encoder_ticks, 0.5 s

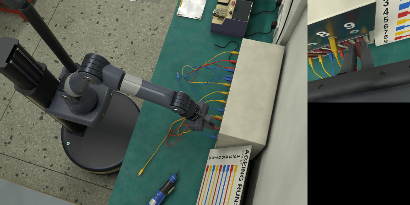R joints 1 41 62 1 42 -2, 725 -14 984, 58 0 -82, 0 -100 0, 11. Torso joints 418. Base. Camera 749 -410 2248, -21 32 -92, 95 30 -11
2065,2509,2753,2061,2527,2026,11,418,0,0,2048

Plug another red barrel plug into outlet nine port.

2063,2556,2657,2058,2611,2030,0,418,0,0,2048
